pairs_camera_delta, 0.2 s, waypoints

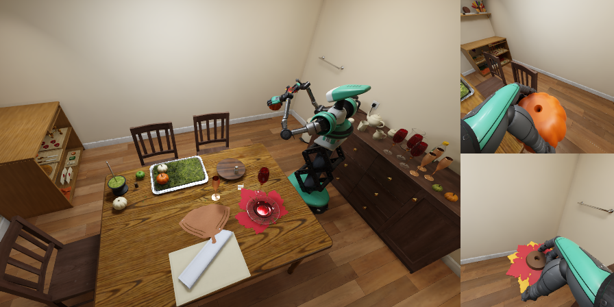R 675 -688 2274, -50 38 78, 30 -77 56, 62, tips 15 -6 125, 15 97 126, 6 45 63, -10 43 56, -22 42 51. L 425 -476 1988, 12 27 95, 96 22 -18, 96, tips 15 19 119, 21 -108 123, 4 -108 125, -13 -105 122, -27 -100 105. Base. Camera 1414, 5 -73 -68

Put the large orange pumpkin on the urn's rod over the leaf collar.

R: position x=+0 y=+0 z=+0 rotation rx=+0.1 ry=+0.0 rz=+0.0 grip=-15 thumb thumb_x=+0 thumb_y=+9 thumb_z=+2 index index_x=-1 index_y=-9 index_z=+1 middle middle_x=+0 middle_y=+0 middle_z=+0 ring ring_x=+0 ring_y=-1 ring_z=+0 little little_x=+0 little_y=+0 little_z=+0 | L: position x=+0 y=+0 z=+0 thumb thumb_x=-2 thumb_y=-10 thumb_z=+2 index index_x=-2 index_y=+6 index_z=+2 middle middle_x=+1 middle_y=+7 middle_z=+1 ring ring_x=+1 ring_y=+5 ring_z=+1 little little_x=+0 little_y=-1 little_z=-1 | base forward=+38 left=-15 turn_left=+0.9
